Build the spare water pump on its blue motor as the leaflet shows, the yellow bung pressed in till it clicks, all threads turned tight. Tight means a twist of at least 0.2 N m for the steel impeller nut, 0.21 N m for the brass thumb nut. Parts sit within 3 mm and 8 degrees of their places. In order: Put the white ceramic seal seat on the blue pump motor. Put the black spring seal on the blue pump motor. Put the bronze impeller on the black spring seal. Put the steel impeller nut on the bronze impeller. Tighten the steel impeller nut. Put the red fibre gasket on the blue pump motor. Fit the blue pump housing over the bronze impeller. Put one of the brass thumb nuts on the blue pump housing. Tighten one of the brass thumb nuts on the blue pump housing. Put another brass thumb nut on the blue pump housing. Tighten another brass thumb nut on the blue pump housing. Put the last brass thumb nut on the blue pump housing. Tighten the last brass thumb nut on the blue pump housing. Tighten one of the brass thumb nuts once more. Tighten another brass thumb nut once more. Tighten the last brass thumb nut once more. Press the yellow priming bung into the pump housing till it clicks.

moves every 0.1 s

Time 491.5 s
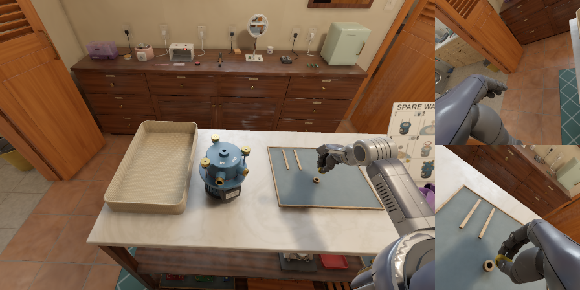C545 R591640364500600500512500599003t515539624i524556625m507556625r491541557l479540552e604612267 L373585297500600500554500416096t515512623i521394624m504394625r487393622l472396602e375572210 E488545

hold
R501502502
R499501502r500501499l500501499
R489494501500498500500
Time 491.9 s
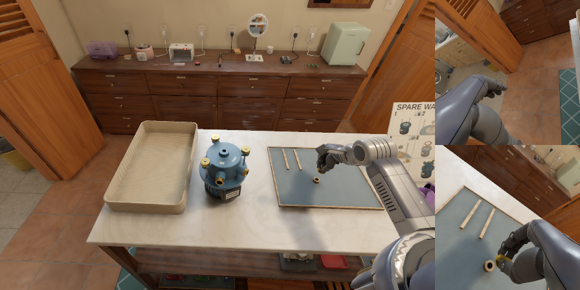C545 R590639364500600500512500599003t515539624i524555625m507557625r490542557l478542551e604612267 L373585297500600500554500416096t515512623i521394624m504394625r487393622l472396602e375572210 E488545

R475486500500496500500
R461477499500494500500
R452472498500493500500e505488519
R448470498499492500500e506484526
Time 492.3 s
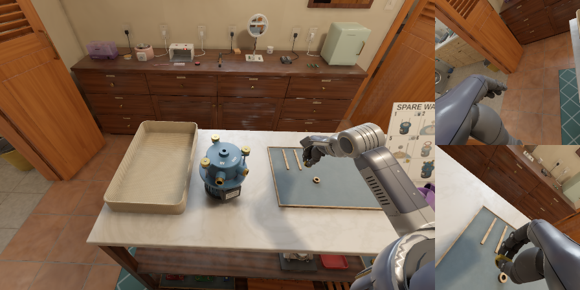C545 R571628363500600500503500600003t515539624i524555625m507557625r490542556l478542551e605609273 L373585297500600500554500416096t515512623i521394624m504394625r487393622l472396602e375572210 E488545

R447469498499492500500e503483533
R447469498500492501500e499481538
R447469498500491501500e495477543
R447469498499491500500e490474548
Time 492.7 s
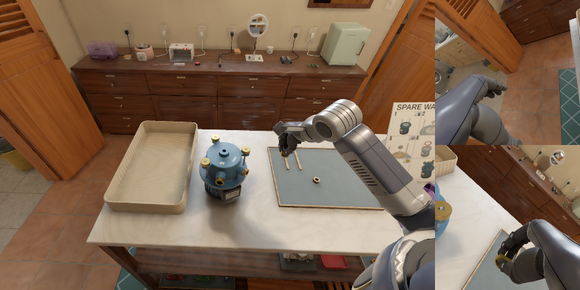C545 R547613361500600500490500599003t515539624i524555625m507557625r490542556l478542551e605602288 L373585297500600500554500416096t515512623i521394624m504394625r487393622l472396602e375572210 E488545

R447469498499492500500e485471551
R446469497500492501500e478469551
R446468497500491501500e472467550
R447469498500491500500e467466548
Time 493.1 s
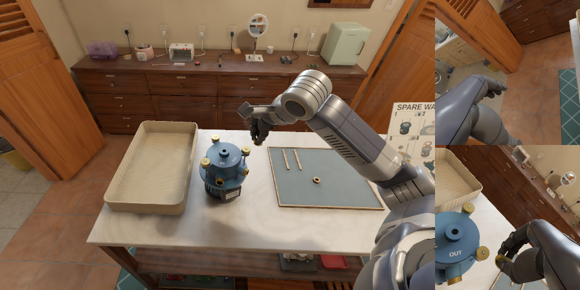C545 R523598359500600500477500597003t515539624i524555625m507557625r490542556l478542551e596590308 L373585297500600500554500416096t515512623i521394624m504394625r487393622l472396602e375572210 E488545

R449472498500492500500e464466543
R455480498500492501500
R463491499499493501500
R475507500499496501500
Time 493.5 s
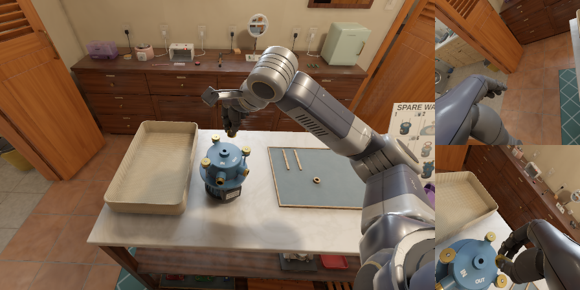C545 R505591357500600500467500594003t515539624i524555625m507557625r490542556l478542551e584581321 L373585296500600500554500416096t515512623i521394624m504394625r487393622l472396602e375572210 E488545

R485519500500498500500
R494524501
R499522502
R501514502
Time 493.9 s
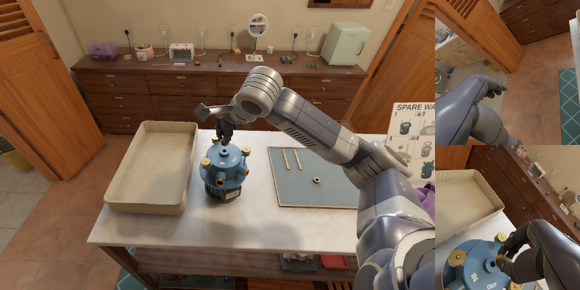C545 R502600357500600500466500594003t515539624i524555625m507557625r490542556l478542551e581586321 L373585297500600500554500416096t515512623i521394624m504394625r487393622l472396602e375572210 E488545

hold
hold
hold
R501505502
R501508502500499501500e497496503
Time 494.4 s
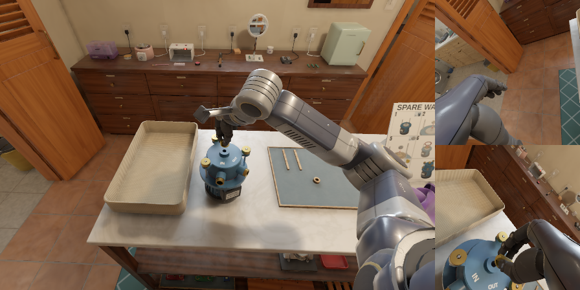C545 R502600357500600500466500594003t515539624i524555625m507557625r490542556l478542551e582587321 L373585297500600500554500416096t515512623i521394624m504394625r487393622l472396602e375572210 E488545

R501509502
R501509501
R501508501
R501507502
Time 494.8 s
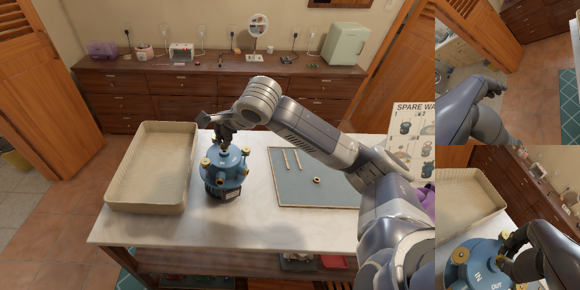C545 R501603357499600500465500594003t515539624i524555625m507557625r490542556l478542551e583588319 L373585297500600500554500416096t515512623i521394624m504394625r487393622l472396602e375572210 E488545

R501507502t505526489i496486494r500501499
R501506502
R501504502
hold
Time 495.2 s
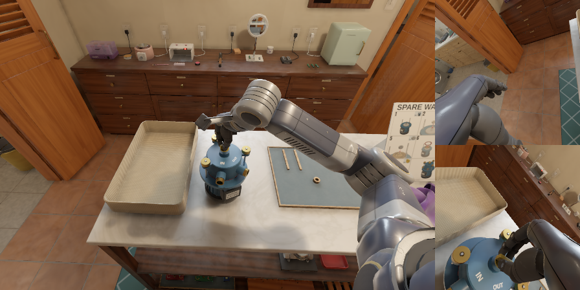C545 R501605357499600500465500594002t516539624i523556625m507556625r490543556l478542551e583589319 L373585297500600500554500416096t515512623i521394624m504394625r487393622l472396602e375572210 E488545

hold
hold
R501504502
R501505502
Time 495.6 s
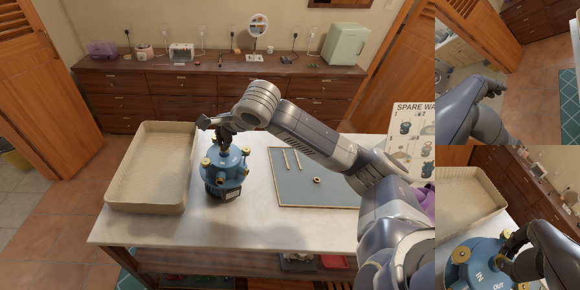C545 R501605357500600500465500594003t516539624i523556625m507556625r490543556l478542551e583589319 L373585297500600500554500416096t515512623i521394624m504394625r487393622l472396602e375572210 E488545

R501505502
R501505502
R501505502
R501506502
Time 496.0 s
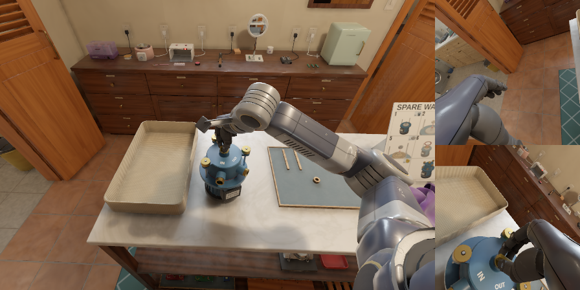C545 R501606357499600500465499594002t516539624i523556625m507555625r490543556l478542551e583590319 L373585297500600500554501416096t515512623i521394624m504394625r487393622l472396602e375572210 E488545

hold
hold
Rt503526488
R501504503
R502504503
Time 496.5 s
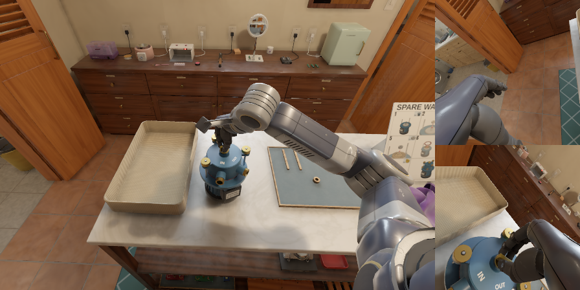C545 R501606357499600500465499594002t516538624i523556625m507555625r490543556l478542551e583590319 L373585297500600500554501416096t515512623i521394624m504394625r487393622l472396602e375572210 E488545

R502504502
R501502501
R501503501
R501503502
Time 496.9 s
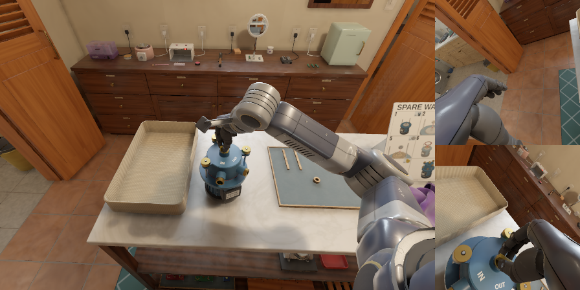C545 R501606357499600500465500594002t516539624i523556625m507555625r490543556l478542551e583590319 L373585297500600500554500416096t515512623i521394624m504394625r487393622l472396602e375572210 E488545

R500502502
R500502501
R500504501
R500505502
